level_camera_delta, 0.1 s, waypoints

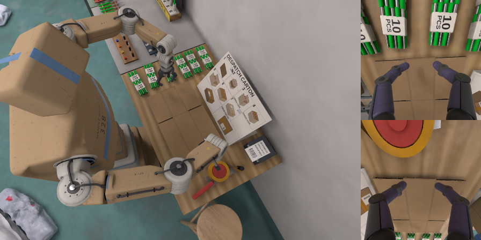R 166 1055 205, -6 99 13, -90 0 -43, 60, tips 0 -39 146, 0 38 147. L -38 1060 637, 0 100 0, 91 0 42, 50, tips 0 34 146, 0 -33 147. Base. Camera 1133, 4 94 35, 100 -4 0

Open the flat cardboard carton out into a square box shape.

R501502504500500500499t500500500i500500500 L498501502500500500501t500500500i500500500 B500500499
